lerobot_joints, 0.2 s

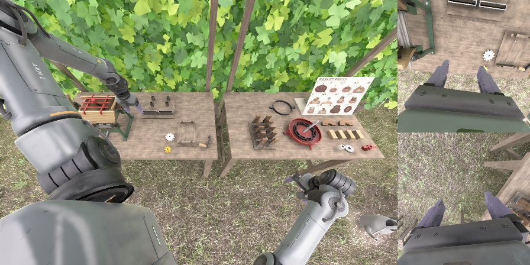R joints 39 -7 -6 62 -9 -102 18, 627 -132 223, 0 0 -100, 0 100 0, 94. L joints 9 122 -74 103 -22 20 -36, 147 697 274, 3 1 -100, 80 -60 2, 67. Torso joints 638. Base. Head 57 60. Camera 196 56 905, 27 42 -87, 84 -54 0
{"right_j1.pos": 38.8, "right_j2.pos": -7.2, "right_j3.pos": -6.1, "right_j4.pos": 62.3, "right_j5.pos": -8.9, "right_j6.pos": -101.8, "right_j7.pos": 18.0, "right_grip.pos": 100, "left_j1.pos": 8.8, "left_j2.pos": 122.5, "left_j3.pos": -73.9, "left_j4.pos": 102.6, "left_j5.pos": -22.2, "left_j6.pos": 20.1, "left_j7.pos": -36.3, "left_grip.pos": 72, "t1.pos": 638.4, "forward.pos": 0.0, "left.pos": 0.0, "turn_left.pos": 0.0, "pan.pos": 57.3, "tilt.pos": 60.2}

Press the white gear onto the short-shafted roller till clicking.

{"right_j1.pos": 38.8, "right_j2.pos": -7.2, "right_j3.pos": -6.0, "right_j4.pos": 62.3, "right_j5.pos": -8.9, "right_j6.pos": -101.8, "right_j7.pos": 18.0, "right_grip.pos": 100, "left_j1.pos": 5.1, "left_j2.pos": 116.5, "left_j3.pos": -69.1, "left_j4.pos": 102.3, "left_j5.pos": -23.3, "left_j6.pos": 14.9, "left_j7.pos": -42.2, "left_grip.pos": 77, "t1.pos": 638.3, "forward.pos": 0.1, "left.pos": 0.1, "turn_left.pos": 0.0, "pan.pos": 57.2, "tilt.pos": 60.2}
